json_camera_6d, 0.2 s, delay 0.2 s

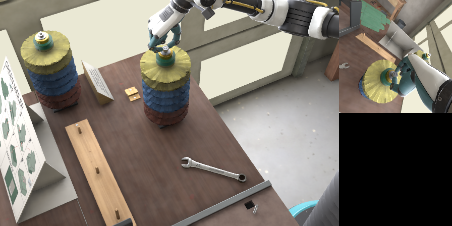R -14 -187 1274, 1 59 81, -89 38 -27, 6, tips 17 32 107, 18 62 108, 7 43 74, -10 40 66, -21 39 60. Base. Camera 1242, 0 -59 -81
{"arm": {"position": [-0.014, -0.187, 1.274], "rotation": [0.462, 0.714, -0.526, -0.887, 0.376, -0.268], "gripper": 0.006, "thumb": [0.017, 0.032, 0.107], "index": [0.018, 0.062, 0.108], "middle": [0.007, 0.043, 0.074], "ring": [-0.010, 0.040, 0.066], "little": [-0.021, 0.039, 0.060]}, "base": [0.000, 0.000, 0.000]}

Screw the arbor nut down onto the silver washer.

{"arm": {"position": [-0.011, -0.187, 1.274], "rotation": [-0.238, 0.783, -0.574, -0.971, -0.190, 0.143], "gripper": 0.000, "thumb": [0.018, 0.041, 0.102], "index": [0.020, 0.050, 0.102], "middle": [0.007, 0.043, 0.070], "ring": [-0.010, 0.040, 0.061], "little": [-0.020, 0.040, 0.056]}, "base": [0.000, 0.000, 0.000]}
